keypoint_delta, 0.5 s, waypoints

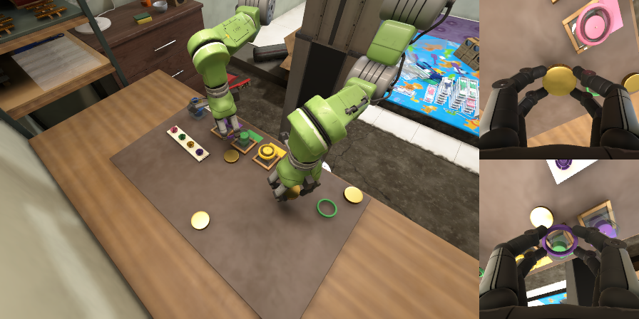R -54 500 472, 9 100 1, -33 2 94, 34, tips 19 -23 146, 18 26 146, -18 30 147, -18 -27 146. L 117 505 264, 1 100 7, 96 -3 28, 35, tips 19 26 146, 18 -25 146, -18 -24 146, -18 25 146. Base. Camera 606, -3 81 58, 100 3 0

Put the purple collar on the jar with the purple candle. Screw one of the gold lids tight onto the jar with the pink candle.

R464509579515497523507499486t499511496i500485496m500481495r500517495 L527503581484496516521500506t500490497i500514496m500514496r500484495 B500500500
